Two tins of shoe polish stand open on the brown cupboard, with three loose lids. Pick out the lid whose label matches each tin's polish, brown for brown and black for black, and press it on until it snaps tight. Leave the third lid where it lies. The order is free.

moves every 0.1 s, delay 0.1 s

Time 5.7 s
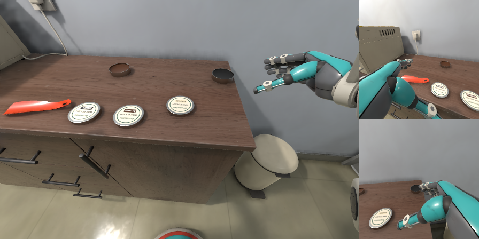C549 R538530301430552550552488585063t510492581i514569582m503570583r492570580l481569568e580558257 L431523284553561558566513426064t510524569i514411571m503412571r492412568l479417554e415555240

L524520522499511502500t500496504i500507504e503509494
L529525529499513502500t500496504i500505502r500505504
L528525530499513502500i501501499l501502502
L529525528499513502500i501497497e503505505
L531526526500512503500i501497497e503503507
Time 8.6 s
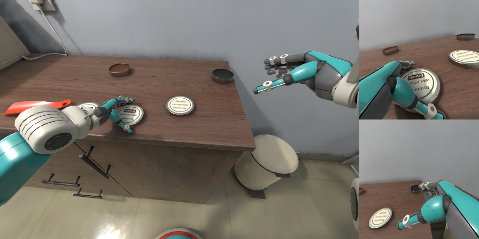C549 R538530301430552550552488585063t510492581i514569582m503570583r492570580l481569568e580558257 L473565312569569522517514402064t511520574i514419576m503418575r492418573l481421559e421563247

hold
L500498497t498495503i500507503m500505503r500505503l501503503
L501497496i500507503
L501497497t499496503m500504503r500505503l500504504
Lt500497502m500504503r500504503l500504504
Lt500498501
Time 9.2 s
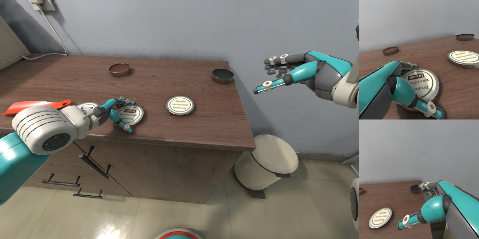C549 R538530301430552550552488585063t510492581i514569582m503570583r492570580l481569568e580558257 L473564312569569522517514402064t510516577i513428581m503423578r492423576l481425563e421563247

Lt500497501
Lt499496501i500500499
Lt499489504i500504501m500504501
Lt499486504i500506501m500505501
Lt499492503i500502500m500503501r500504501l500501501
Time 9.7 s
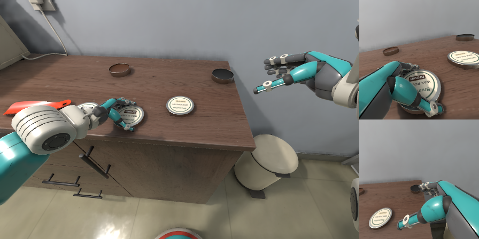C549 R538530301430552550552488585063t510492581i514569582m503570583r492570580l481569568e580558257 L473564312569569522517514402064t512510579i513433583m503427581r492425578l481427565e421562247

Lt498502499i500501500r500510502l500508505
Lt497500500i500501500m500505501r500503501
Lt497497501m500504501r500499500l500501500
Lt498493502i500500499m500504501
Lr499500500l501499499
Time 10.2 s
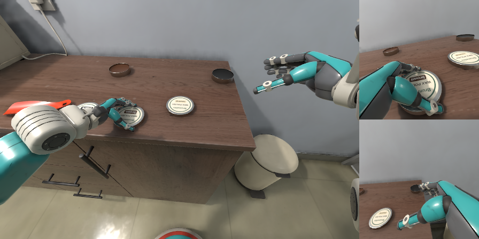C549 R538530301430552550552488585063t510492581i514569582m503570583r492570580l481569568e580558257 L473564312569569522517514402064t512511580i514438584m503428581r492427579l481431568e421562247

Lr500501500
Ll501499500
hold
L500499499
L500496499t496496500l501499499
L500493499i499498499l500501500
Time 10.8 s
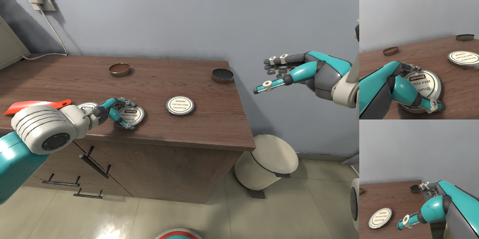C549 R538530301430552550552488585063t510492581i514569582m503570583r492570580l481569568e580558257 L473564312569569522517514402064t512509580i514438584m503427581r492426578l482430566e421562247

L500490499t498497500i500500499
L498486500l499500500
L496483504500499500500
L492484513500495500500
L488488523501491501500t500497501i500497499
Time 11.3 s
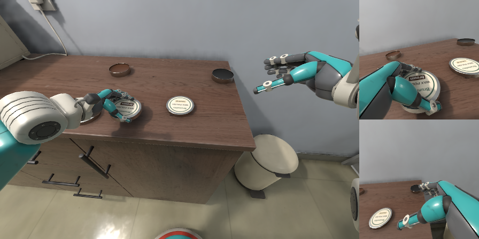C549 R538530301430552550552488585063t510492581i514569582m503570583r492570580l481569568e580558257 L472558313569569523518514403064t511509580i514440585m503427581r492426578l481429566e420560250

L483493532501487501500
L479497538502483502500t501497501i500498499m500504501
L478499540502482502500
L478499541501481502500
L478499541501481502500
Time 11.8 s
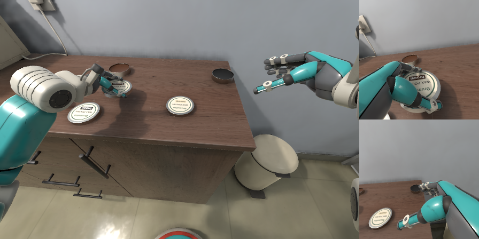C549 R538530301430552550552488585063t510492581i514569582m503570583r492570580l481569568e580558257 L462555333559570541543516411064t512508580i514441585m502427581r492426578l481429566e425560259

L478498541502481502500t498498500i500498499m500506501
L478499541502481502500
L478499542502481502500
L478499542502481502500
L479499539501482502500
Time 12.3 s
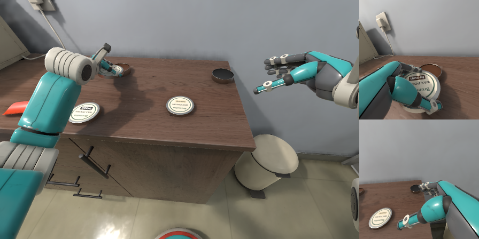C549 R538530301430552550552488585063t510492581i514569582m503570583r492570580l481569568e580558257 L451555353541570558567519429064t512509580i514441585m502427582r492426578l481429566e437558273

L487499523501489501500
L496499507
hold
hold
hold
Lt498498501i500498499m501504501
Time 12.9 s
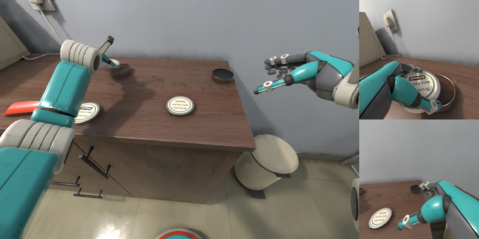C549 R538530301430552550552488585063t510492581i514569582m503570583r492570580l481569568e580558257 L445555365530570564578521441064t512509580i514441585m502427582r492426578l481429566e444552280

hold
L500499497
Lt500496501i500498499m500503501
Li500498499m499504501
Li500498499
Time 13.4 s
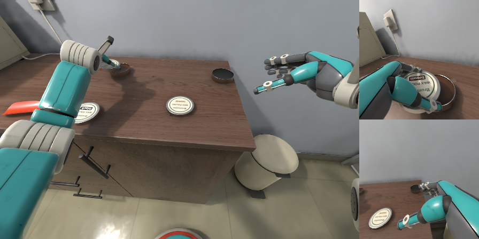C549 R538530301430552550552488585063t510492581i514569582m503570583r492570580l481569568e580558257 L445555364530570564578521441064t511509580i514442585m503427582r492426578l481429566e444552280

Li500498499r500502501
L504501501502500500500
L510503506506501499500
L514505509509501498500
L515505510510501498500
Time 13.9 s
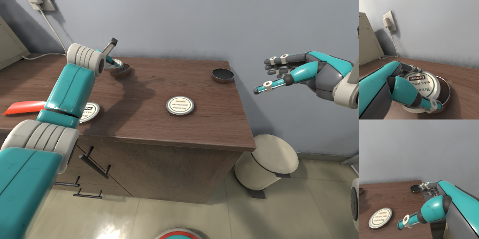C549 R538530301430552550552488585063t510492581i514569582m503570583r492570580l481569568e580558257 L447556367532566568578523441064t512509580i513443585m502427582r491426578l481429566e446553280

L512506508508501499500
L506506503
L501505499
L498502499
L497500500
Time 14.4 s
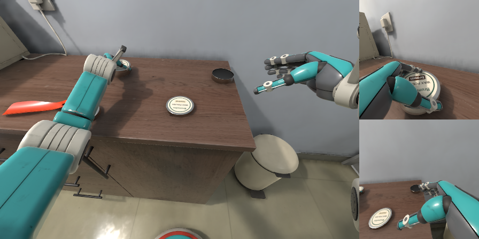C549 R538530301430552550552488585063t510492581i514569582m503570583r492570580l481569568e580558257 L451559370533560573577527443064t512509580i513442585m502427582r491426578l481429566e450554281

L497499500
L497500499499500498500
L498501499497500496500
L499502498496500494500
L499503498495500493500
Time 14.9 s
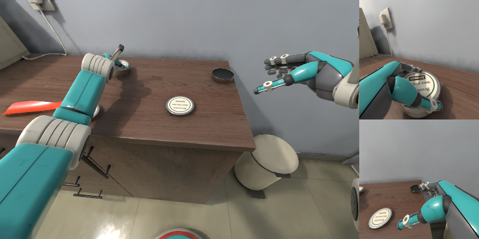C549 R538530301430552550552488585063t510492581i514569582m503570583r492570580l481569568e580558257 L450559371535560571578523442064t512509580i513441585m502427582r491426578l481429566e450552282

L499502498495500494500t498497501i500498499m501505501r501503501
hold
hold
hold
Lt499495501i500498499r500502501
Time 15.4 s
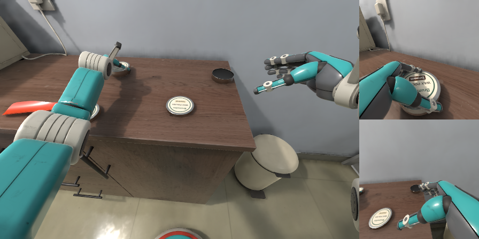C549 R538530301430552550552488585063t510492581i514569582m503570583r492570580l481569568e580558257 L450560372540562568579514441064t511510580i513442585m503427582r492427579l481429566e451550283

hold
L500499496
hold
Lt499497501i500498499r500504501
hold
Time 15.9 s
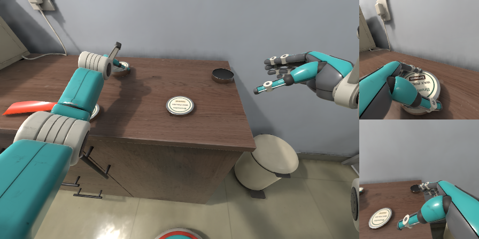C549 R538530301430552550552488585063t510492581i514569582m503570583r492570580l481569568e580558256 L450560371539562568579514441064t511509581i513443585m503427582r491426579l481429566e451550283

hold
hold
Lt500497500i500498499m500502500r500501500
Lt500499500i500499500m500501500r501500500
Lt500502499i500498500m500498499r500498499l500498499
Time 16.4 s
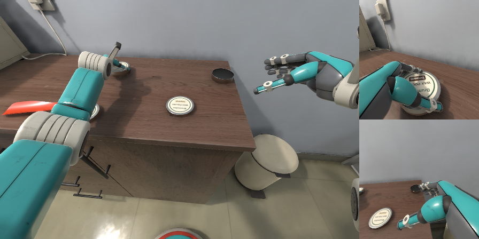C549 R538530301430552550552488585063t510492581i514569582m503570583r492570580l481569568e580558256 L450560371539562568579514441064t512510580i513443585m503427582r491427578l481429566e451550283

Lt499505498i500495499m500496498r500496498l500496497
Lt498507496i500488496m500493495r500492495l500494495
Lt497505497i500484494m500495496r500496497l500497498
Lt500502498i501484494r500499499l500498498
Li501488494l500498499
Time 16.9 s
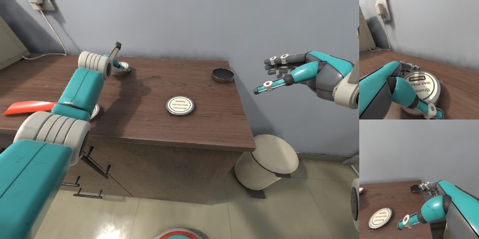C549 R538530301430552550552488585063t510492581i514569582m503570583r492570580l481569568e580558257 L450560371539562568579514441064t509517577i513432582m503421577r491420574l481424562e451550283

L500497497t501500500i501493495
L500494497i500495496m500501500
L501491497498499502500
L502489497494499508500
L502490497492499510500
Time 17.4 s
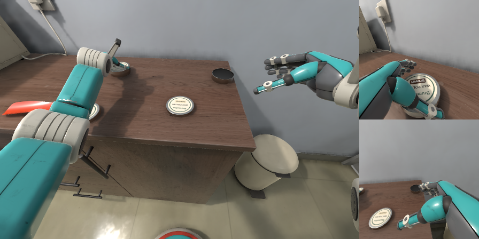C549 R538530301430552550552488585063t510492581i514569582m503570583r492570580l481569568e580558257 L450558371537564567580515441064t510517576i514422577m503421577r491421575l481424562e451549283

L500494497495499506500
hold
hold
Lt500498501i500503502m500504503r500504503l500504504
Lt500488506i500510506m500511506r500512505l500515509
Li500510506m500511505r500512505
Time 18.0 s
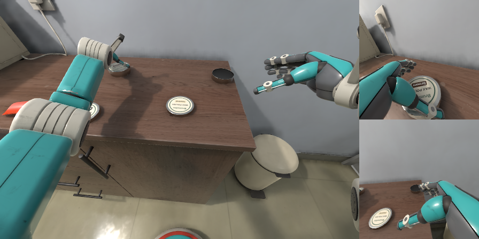C549 R538530301430552550552488585063t510492581i514569582m503570583r492570580l481569568e580558256 L450556371532571563579517441064t510516577i514422577m503422578r491422576l481425563e453545285

Li500513504m500512503r500511502
Lt500489501i500512501m500511500r500507501l501504502
Lt500491500i500505500m500505500r500505500
Lt500496500i500503500m500505500r500505500l500502501
Lt500497500i500503500r500504500
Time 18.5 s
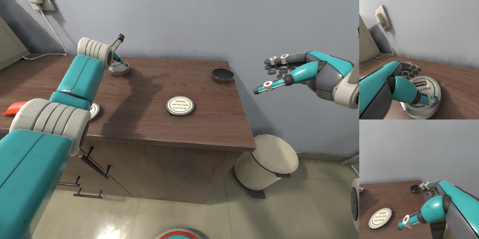C549 R538530301430552550552488585063t510492581i514569582m503570583r492570580l481569568e580558256 L450556371532571563579517441050t510499583i514440583m503439583r491438580l482439571e453545285

Lt500491500i500506500m500503500
Lt500498500i500501500m500501500
Lt500487499i500507500m500504500
L501500497498500502500t500503500i500499500m500499500
L501502497496499505500m500499500
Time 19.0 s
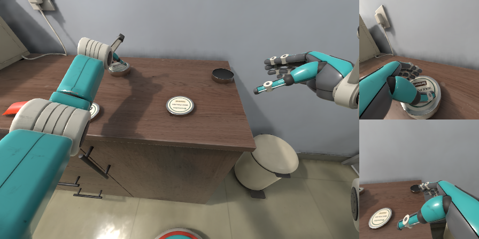C549 R538530301430552550552488585063t510492581i514569582m503570583r492570580l481569568e580558256 L450556371532571563579517441038t510492582i514444583m503443583r491441580l482441572e453545285

L501503496497499504500
L500505496
L500507496i500499500
L500508497
L500508498t497502499
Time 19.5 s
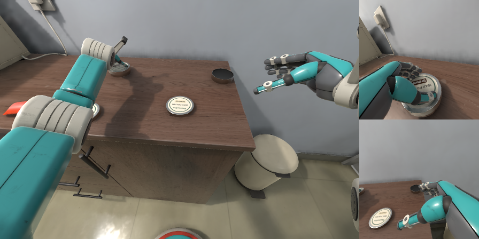C549 R538530301430552550552488585063t510492581i514569582m503570583r492570580l481569568e580558257 L450558371528574561578519441042t513494583i514443583m503442583r492441580l482441572e454544286

L500507498t495503499
L500500498499500500500t494504500r499502500
L500491499t493505500
L500490498t492506500r498503500
L500493496t496503500r499501500
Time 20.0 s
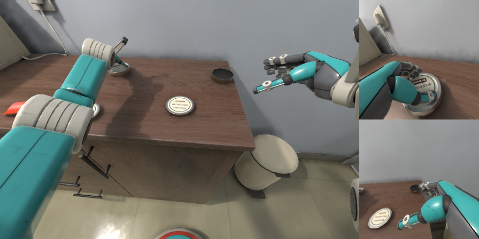C549 R538530301430552549552489585063t510492581i514569582m503570583r492570580l481569568e580558257 L450558371528575560578519441043t511495582i514442583m503442583r492441580l482441572e455543286

Lt501499500
Lt503498500r500499500
L500498496t503505500i500493500m500493500r500493500l500494498
L498495487500505500500t501515497i500483496m500481496r500481497l500486492
L496491475499511500500t501520494i500478492m500480494r500480494l500483489
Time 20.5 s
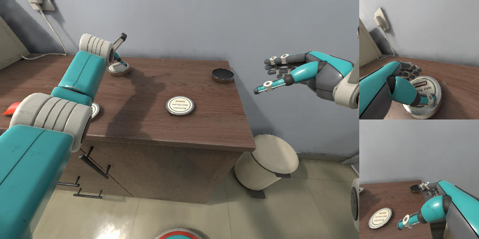C549 R538530301430552550552488585063t510492581i514569582m503570583r492570580l481569568e580558257 L450556371528575560578519441048t509498582i514440583m503440583r491440580l482439572e454543285

L495490468499515500500t499516493m500485494r501485494e466520483
L495493464498517500500i500492495m500492495r500492495
L495497461498519500500t499504497m500496498
L495498460498520500500t501502499l499497497
L495499461498520500500t501501499
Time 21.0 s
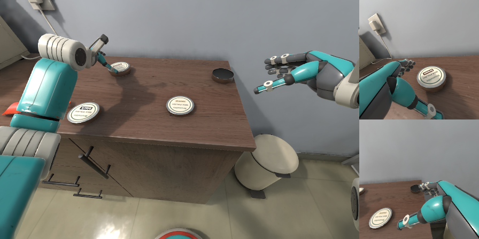C549 R538530301430552550552488585063t510492581i514569582m503570583r492570580l481569568e580558257 L448553357540576551563517424064t509519575i514419575m503419576r492419573l482424562e437553275

L495499461498520500500
L495499461498520500500
L495499461498520499500
L494500461498520499500
L494502461498520500500
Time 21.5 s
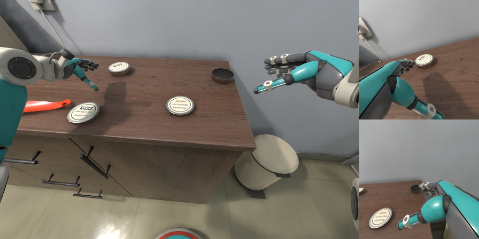C549 R538530301430552550552488585063t510492581i514569582m503570583r492570580l481569568e580558257 L446553337555578531532515406064t510520574i514418575m503418576r491418573l481422560e424555261

L495506461498520500500
L496510462498520500500
L496511466499517500500
L497507479500510500500
hold
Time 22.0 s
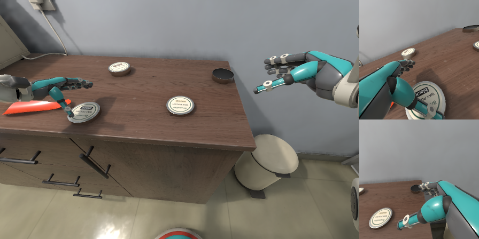C549 R538530301430552550552488585063t510492581i514569582m503570583r492570580l481569568e580558257 L444556317561579507496512401064t510520574i514418575m503418576r491418573l481422560e417555248

hold
hold
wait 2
L501500499
L502500500
hold
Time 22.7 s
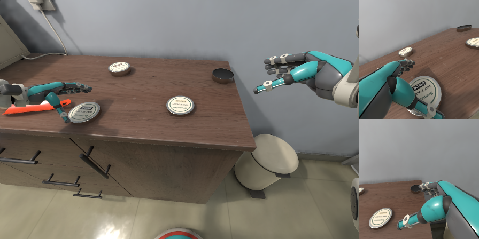C549 R538530301430552550552488585063t510492581i514569582m503570583r492570580l481569568e580558257 L443557314562579504491512401064t510520574i514418575m503418576r491418573l481422560e417556247

L500500499499500500500
L500500498
hold
L501507498
L500517499
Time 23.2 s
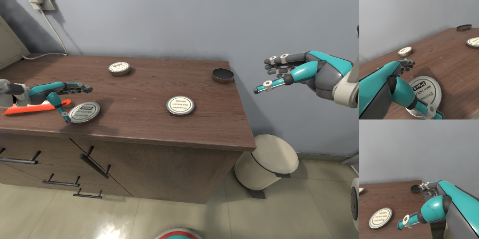C549 R538530301430552550552488585063t510492581i514569582m503570583r492570580l481569568e580558257 L443557314562579503491511401064t510520574i514418575m503418576r491418573l481422560e417556247

L500519499
L500513499
L501506498
hold
hold
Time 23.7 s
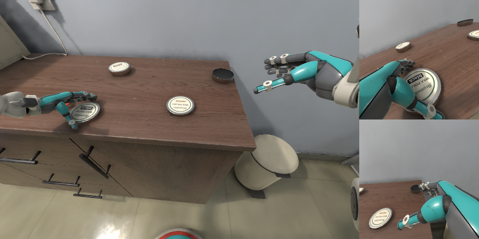C549 R538530301430552550552488585063t510492581i514569582m503570583r492570580l481569568e580558257 L443565314562578503491511401064t510520574i514418575m503418576r491418573l481422560e419559246

L500499498t500499501i500503502m500504502r500502502l500502502
L500499497t500495504i500505504m500506504r500504503l500505504
Lt500495503i500505503m500506503r500505503
Lt500496502i500505503m500505502r500505503l500503502
Lt500497501m500503501r500504503
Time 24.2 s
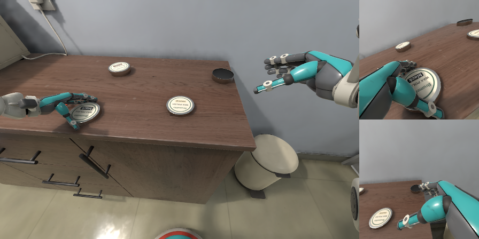C549 R538530301430552550552488585063t510492581i514569582m503570583r492570580l481569568e580558257 L443565314562579503491511401064t510516577i514423578m503424579r491422576l482427565e419559246

Lm500501501
Lt500497502
Lt500487504i500509503m500504501
Lt500472505i500516504m500509502
Lt500470503i500517504m500510502r500508502l500501501
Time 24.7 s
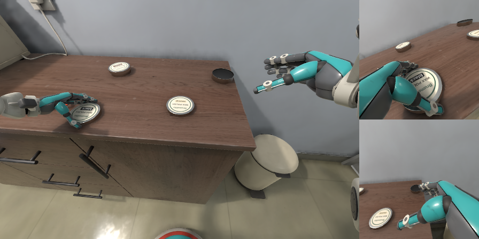C549 R538530301430552550552488585063t510492581i514569582m503570583r492570580l481569568e580558257 L443564314562579503491511401064t511513579i514428580m503426580r492424578l482429566e419559246

Lt498486502i499507502m500508502r500509502l500505503
Lt497492502i499503502r500503501l500507504
Lt496493502i499502501r500501500l500502501
L501501498500500500500i499501500m501508502l500498499
Lt497492502i499500500r501500500l500497498
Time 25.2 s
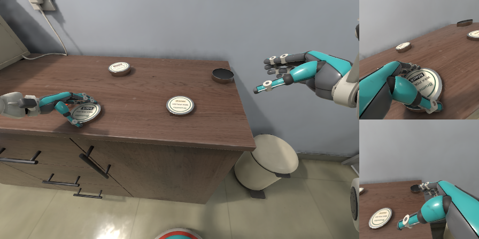C549 R538530301430552550552489585063t510492581i514569582m503570583r492570580l481569568e580558257 L443564314562578503491511401064t512510580i515434583m502426581r491426578l482432568e419559246

Lt497493501
Lt497494501i499500500l500502501
L501501499m500508502
L501499499t497495501i498500500r500502501
L501497499
L501494498i499499500m500509502r500502501
L502491498
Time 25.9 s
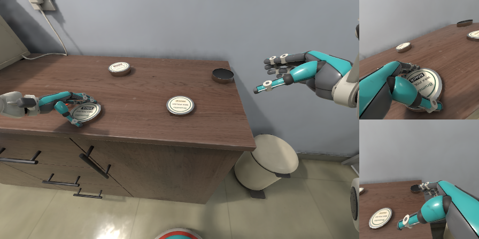C549 R538530301430552550552488585063t510492581i514569582m503570583r492570580l481569568e580558257 L443564314562578503491511401064t512510580i513433583m503426582r492426578l481431568e419559246

L510490498i501502501m501507501
L520491498
L531494498
L538497498
L543499498
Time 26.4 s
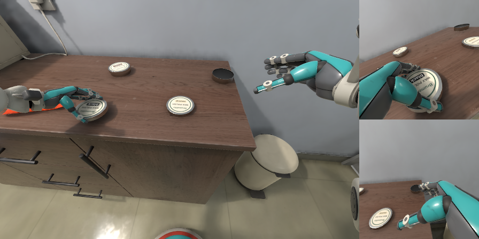C549 R538530301430552550552488585063t510492581i514569582m503570583r492570580l481569568e580558257 L451560314562579503491511401064t512510580i514434583m503427582r492426578l481432568e418558247

L542501498
L534506498
L523509499
L512509499
L504507498
